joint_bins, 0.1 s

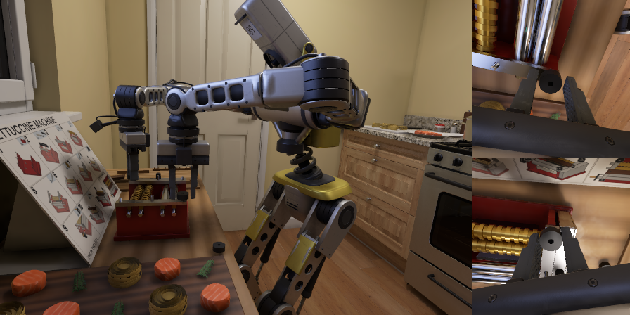R joints 93 18 -93 69 93 -88 -127, 537 -82 111, 0 0 -100, -3 -100 0, 27. L joints 102 30 -105 93 -80 81 130, 470 118 112, 0 0 -100, -94 34 0, 34. Torso joints 340. Base. Camera 709 703 341, -53 -82 -22, -84 54 5

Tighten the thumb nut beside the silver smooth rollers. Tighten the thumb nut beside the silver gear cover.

127 128 129 128 127 127 174 0 126 129 130 129 126 129 93 10 128 128 128 128
